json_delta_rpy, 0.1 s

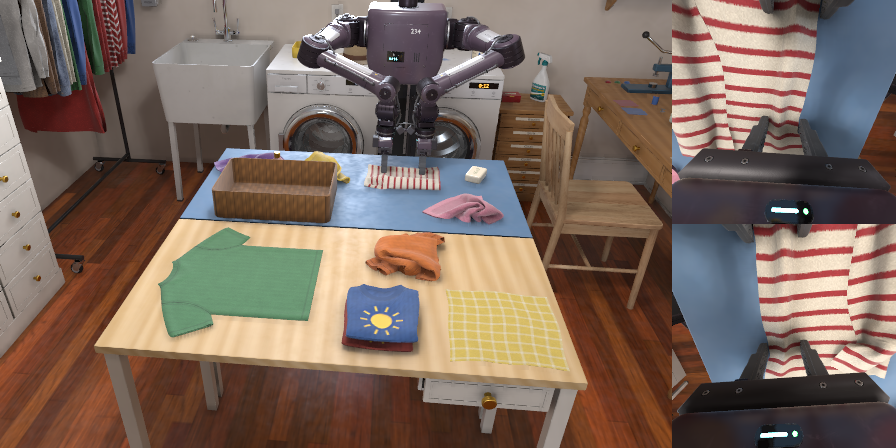R 425 -53 13, 1 0 -100, 100 1 1, 46. L 426 81 13, 2 1 -100, -100 0 -2, 44. Base. Camera 2268 -43 870, -85 -8 -51, -10 99 0

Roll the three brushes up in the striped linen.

{"right": {"position": {"x": 0.4, "y": 0.0, "z": 0.0}}}
